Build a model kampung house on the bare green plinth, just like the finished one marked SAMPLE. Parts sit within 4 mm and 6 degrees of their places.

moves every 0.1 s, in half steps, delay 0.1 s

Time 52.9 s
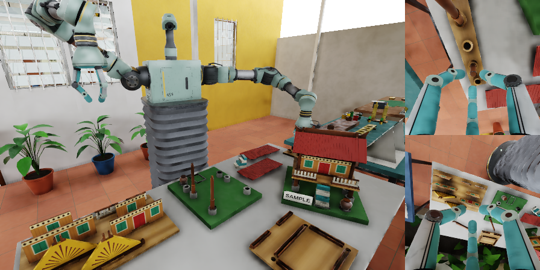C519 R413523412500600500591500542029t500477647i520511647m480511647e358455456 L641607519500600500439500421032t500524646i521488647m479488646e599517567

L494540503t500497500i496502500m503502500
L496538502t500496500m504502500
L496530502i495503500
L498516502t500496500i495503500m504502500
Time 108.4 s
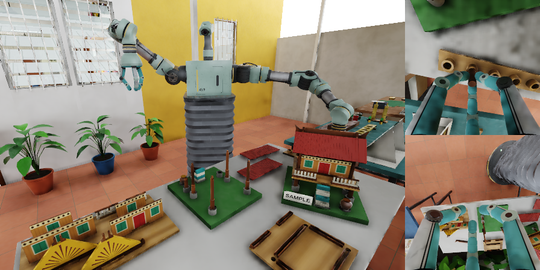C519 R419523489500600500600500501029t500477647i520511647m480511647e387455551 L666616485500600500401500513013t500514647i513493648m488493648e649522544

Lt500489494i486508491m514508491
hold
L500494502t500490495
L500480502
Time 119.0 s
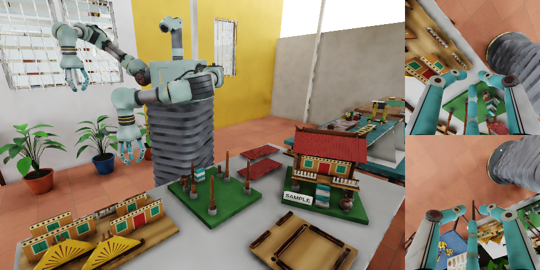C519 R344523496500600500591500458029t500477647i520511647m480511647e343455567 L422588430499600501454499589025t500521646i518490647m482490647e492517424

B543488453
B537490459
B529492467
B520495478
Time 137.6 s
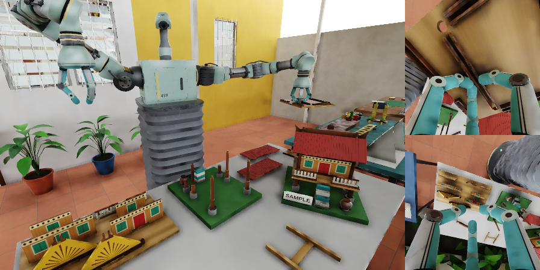C519 R407523405500600500591500542029t500477647i520511647m480511647e352455449 L642555545500600501599499514006t500520632i505496633m494496632e584509583

L446498461500512500500
L426498447500516500500
L409498433500520500500
L400498426500522500500
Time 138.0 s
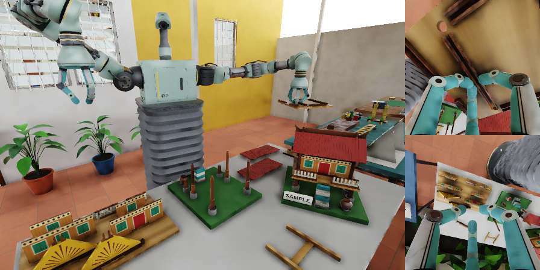C519 R407523405500600500591500542029t500477647i520511647m480511647e352455449 L634556539501600501600499508006t500520632i505496633m494496632e583509586

L396498423500522500500
L394500423500522500500
L396500423500522500500
L396500423500522502500
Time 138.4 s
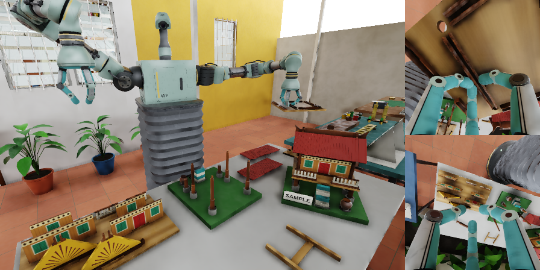C519 R407523405500600500591500542029t500477647i520511647m480511647e352455449 L616556525501600501600499494006t500520632i505496633m494496632e583509586

L396498423500522502500
L396498423500522500500
L396498423500522500500
L396500423500522500500
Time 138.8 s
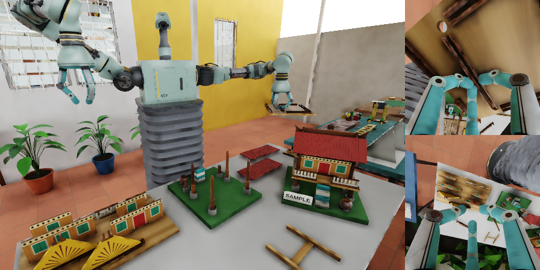C519 R407523405500600500591500542029t500477647i520511647m480511647e352455449 L597557510501600501598499480006t500520632i505496633m494496632e587510578

Re502500498 L396500423500522502500e527512411
L396500423500522502500
L396498423500522500500
L396500423500524500500
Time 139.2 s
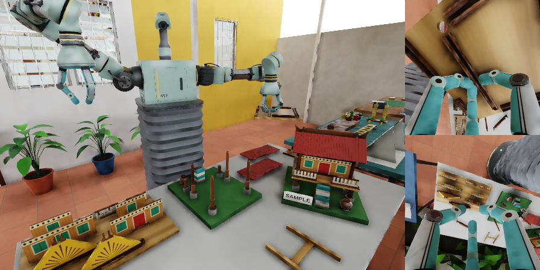C519 R407523405500600500591500542029t500477647i520511647m480511647e352455449 L578557496501600502594500466006t500520632i505496633m495496632e592513562

L396498423500524500500
L398498423500522502500
L398500423500522502500
L398500423498522502500
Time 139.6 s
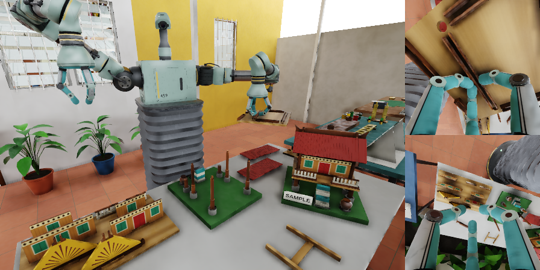C519 R407523405500600500591500542029t500477647i520511647m480511647e352455449 L560558481501600502588500453006t500520632i505496633m495496632e594515539

L396500425498522500500
L396500425500522500500
L398500425500522500500
L398500423500522500500
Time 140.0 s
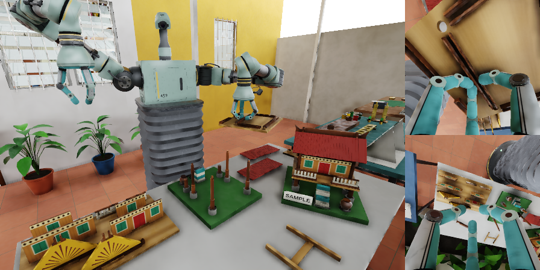C519 R407523405500600500591500542029t500477647i520511647m480511647e352455449 L541559467501600502581501441006t500520632i505496633m495496632e589517513

L398500423498522502500
L398502425498522502500
L402514428498522502500
L408530431500522500500
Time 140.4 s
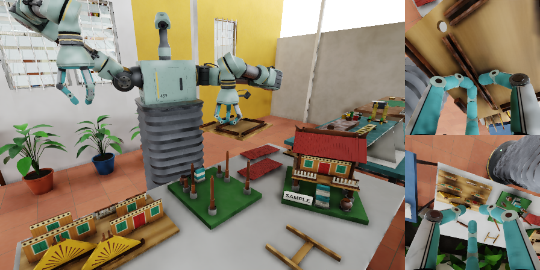C519 R407523405500600500591500542029t500477647i520511647m480511647e352455449 L522559452500600502571501430006t500520632i505496633m495496632e577517490

L420558442500518500500
L437580454498514500500
L461592473498508502500
L479586487498506502500
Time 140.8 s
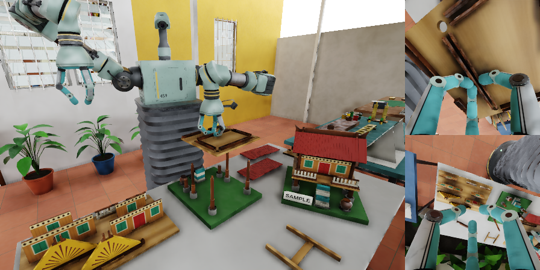C519 R406523405500600500591500542029t500477647i520511647m480511647e352455449 L506569440501600503562502422006t500520632i505496633m495496632e564522476

L494568497
L500548502
L502528502
L502514504
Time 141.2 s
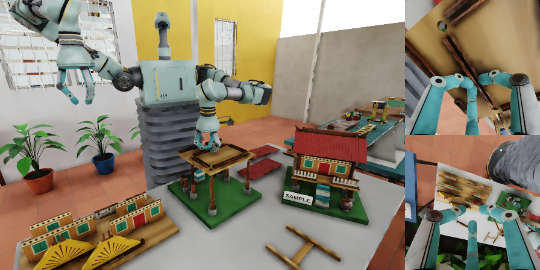C519 R407523405500600500591500542029t500477647i520511647m480511647e352455449 L503583438500600503560502420006t500520632i505496633m495496632e561532475

hold
hold
hold
hold
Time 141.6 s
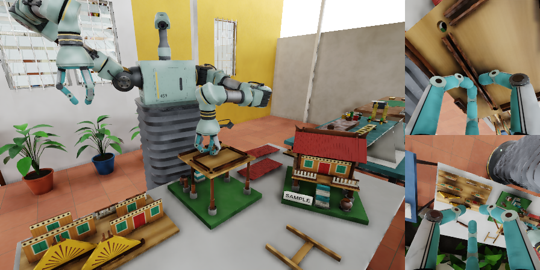C519 R407523405500600500591500542029t500477647i520511647m480511647e352455449 L503585438500600502560502420006t500520632i505496633m495496632e562533476

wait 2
L503496504
hold
L503498504
hold
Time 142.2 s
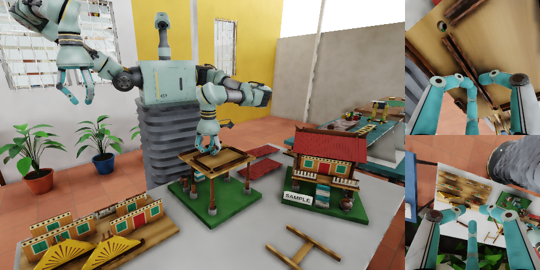C519 R407523405500600500591500542029t500477647i520511647m480511647e352455449 L504585438500600502560502420006t500520632i505496633m495496632e562533476

hold
hold
L502502504
L501508506498498498500
L501516506
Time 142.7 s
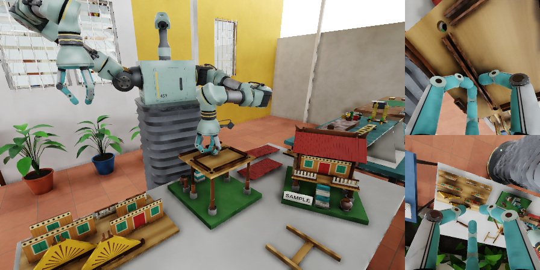C519 R407523405500600500591500542029t500477647i520511647m480511647e352455449 L504586438500600502560502420006t500520632i505496633m495496632e562533476

L502518504
L502518502
L502516502
L500510502
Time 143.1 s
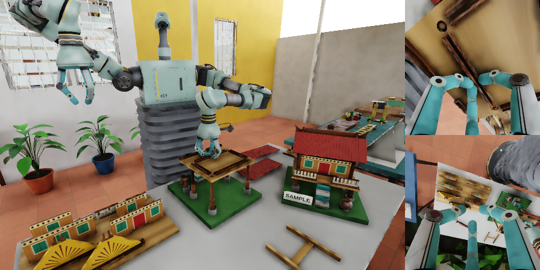C519 R407523405500600500591500542029t500477647i520511647m480511647e352455449 L504590439501600502561501421006t500520632i505496633m495496632e562536477

L500506504
hold
hold
hold
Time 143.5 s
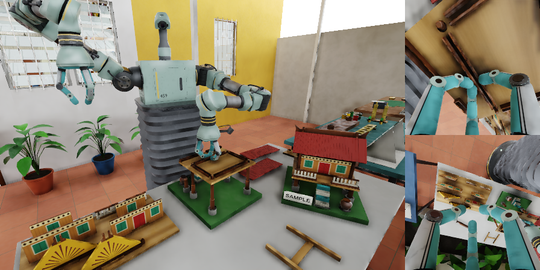C519 R407523405500600500591500542029t500477647i520511647m480511647e352455449 L504592439501600502561501421006t500520632i505496633m495496632e562537477

L502510502e499518506
L502526502500500502500
L502546502
L502558502
L502564502e493532509
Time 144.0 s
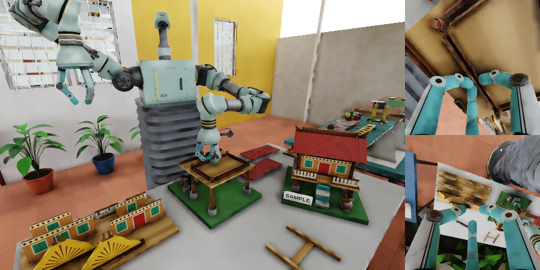C519 R407523405500600500591500542029t500477647i520511647m480511647e352455449 L504596439500600502561502421006t500520632i505496633m495496632e561541478

L500562502e493522505
L500548502
L500534504
L500518504
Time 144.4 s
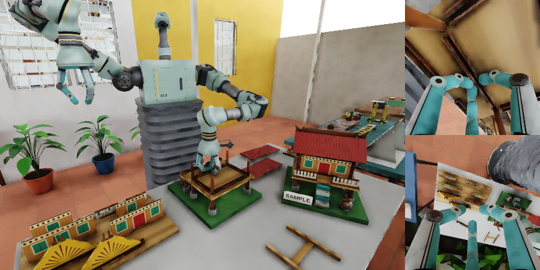C519 R407523405500600500591500542029t500477647i520511647m480511647e352455449 L504608439500600502561502421006t500520632i505496633m495496632e560546480

L500510504
L502502502
hold
hold
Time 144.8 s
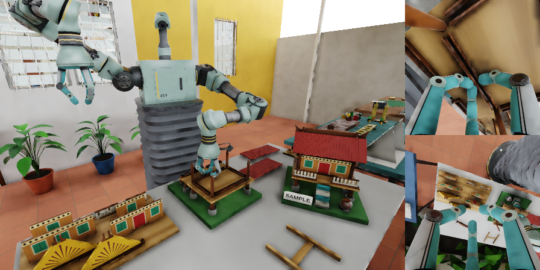C519 R407523405500600500591500542029t500477647i520511647m480511647e352455449 L504611439500600502561502421006t500520632i505496632m495496632e560548480

hold
hold
R494500501
R480502500498498500500
R460508495498496500500
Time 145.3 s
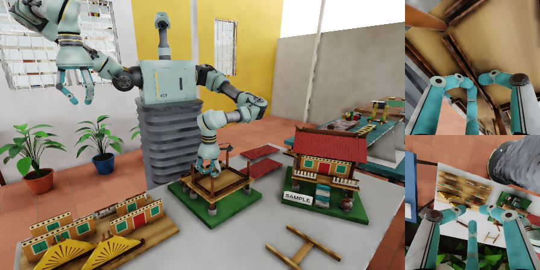C519 R406523405500600500591500543029t500477647i520511647m480511647e352455449 L504611439500600502561502421006t500520632i505496632m495496632e560548480

R444516495498494498500
R430526494500492498500e450544512
R420536497500488498500e442558513
R414548498500484498500e438570515
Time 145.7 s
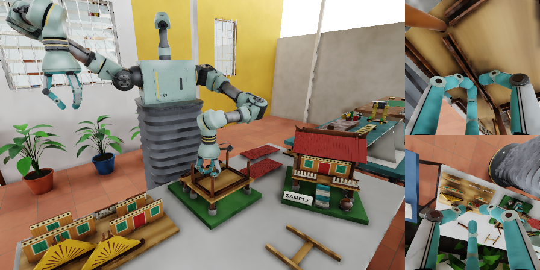C519 R395527403502600500589499546029t500477647i520511647m480511647e344460452 L504611439500600502561501421006t500520632i505496632m495496632e560548480

R413564502502480496500e436580517
R419580504504474497500e438594513
R430596510504468497500e443608507
R446610512507462495500e452620500
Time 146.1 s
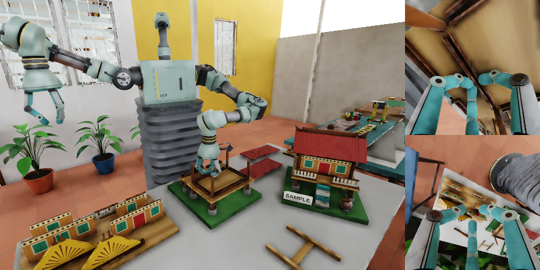C519 R379540403505600502581495558029t500477647i520511647m480511647e332475455 L504611439500600502561501421006t500520632i505496632m495496632e560548480

R468618514507456493500e463628494
R492624513507450493500e478636481
R519624510505444493500e494640469
R545618507503440492500e511642457
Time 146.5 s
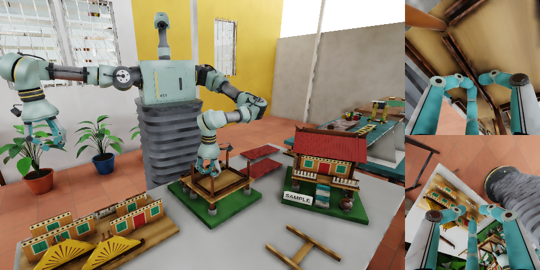C519 R374562405509599508561488578029t500477647i520511647m480511647e324498455 L504611439500600502561502421006t500520632i505496632m495496632e560548480

R568610504501436492500e530638449
R589596498499434492500e547630441
R605582494497430494500e565614431
R616566492493430495500e577594427
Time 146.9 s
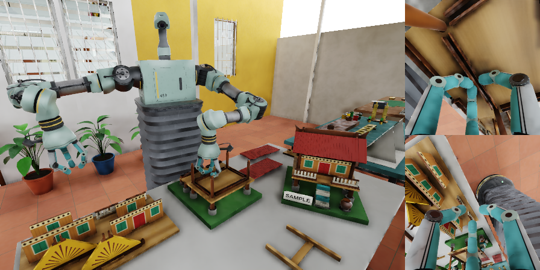C519 R387583405510599513524485596029t500477647i520511647m480511647e328523447 L504611439500600502561501421006t500520632i505496632m495496632e560548481

R620550490490430497500
R618536492488432499500
R612524491486434500500
R604514492486440502500
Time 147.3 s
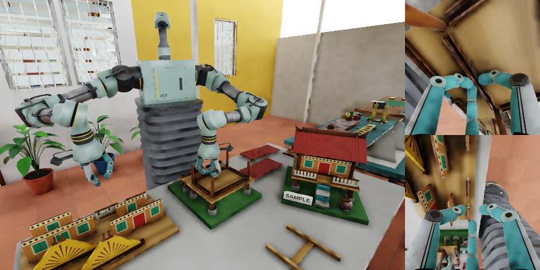C519 R409592403506599511479490597029t500477647i520511647m480511647e343538433 L504611439500600502561502421006t500520632i505496632m495496632e560548480

R591506493486448502500
R579500495488456503500
R565496498488464503500
R548494500490472503500
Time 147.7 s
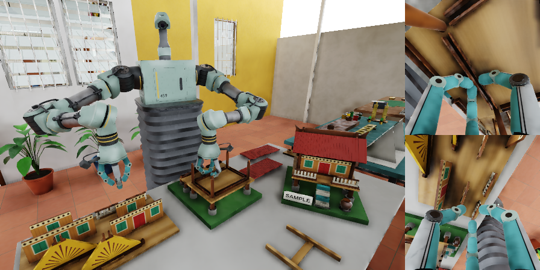C519 R425594401502600504448497586029t500477647i520511647m480511647e357542424 L504611439500600502561502421006t500520632i505496632m495496632e560548480

R532494500494480503500
R516496502
R508496501
hold
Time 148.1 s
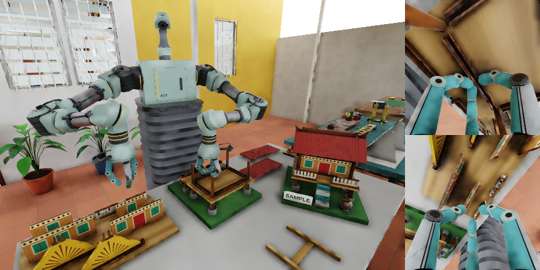C519 R430594400500600501439499579029t500477647i520511647m480511647e364542420 L504611439500600502561502421006t500520632i505496632m495496632e560548480

hold
R500498504498500500500
hold
Lt500492496i490507492m510506492
R502496502 Lt500501500i499500500m501500500
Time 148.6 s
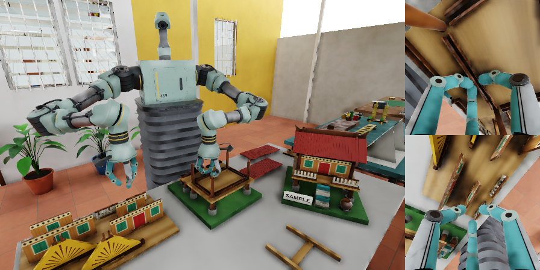C519 R431594400500600500439500579029t500477647i520511647m480511647e364542420 L504611439500600502561502421006t500520632i505496632m495496632e560548480

Lt500502500i501499500m499499500
Lt500503500i502499500m498499500
Lt500503500i503498500m497498500
Lt500507500i510494500m490495500
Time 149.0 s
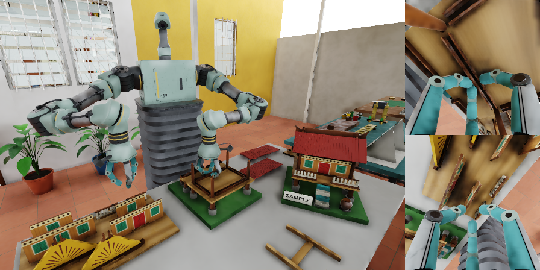C519 R431593400500600500439500579029t500477647i520511647m480511647e364542420 L504611439500600502561501421010t500523632i506495633m493495632e560548480

Lt500512500i517491499m485492500
Lt500512501i518491499m485492500
Li509496500m491496500
Lt500501502i502499501
